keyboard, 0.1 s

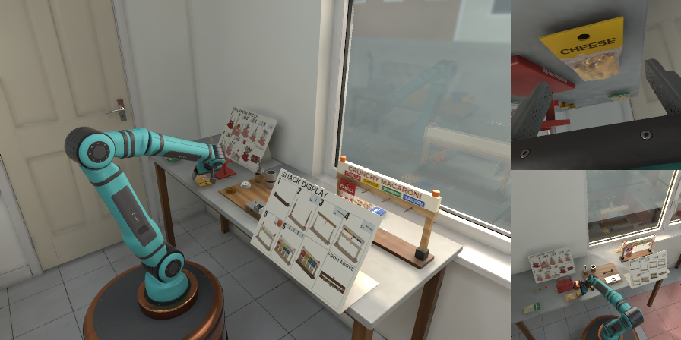R -272 722 1517, -37 70 61, -85 0 -52, 98. Base. Camera 779, -1 42 91, 100 2 0

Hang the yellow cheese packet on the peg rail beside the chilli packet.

-
